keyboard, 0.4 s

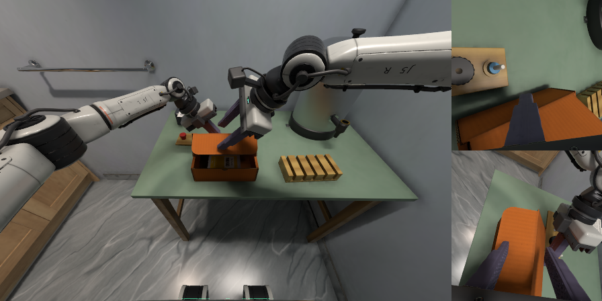R -9 285 341, -50 81 31, 0 -35 94, 64. L -15 413 467, 57 82 5, 82 -57 0, 0. Base. Head 0 46. Camera 486, 0 72 70, 100 0 0

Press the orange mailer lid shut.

R> d1 f30 w7 k5
